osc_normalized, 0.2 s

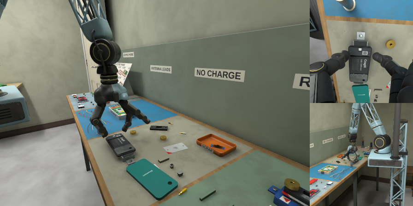R 407 -219 55, 0 0 -100, 98 -21 0, 54, tips 0 -40 176, 30 125 157, 0 38 178, -30 124 157. Camera 137 -743 316, 65 71 -28, 73 -68 -4

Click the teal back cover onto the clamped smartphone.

[-0.014, -0.082, 0.137, -0.046, -0.109, 0.026, 0.28, 0.000, 0.000, 0.000, 0.000, 0.000, 0.000, 0.000, 0.000, 0.000, 0.000, 0.000, 0.000]
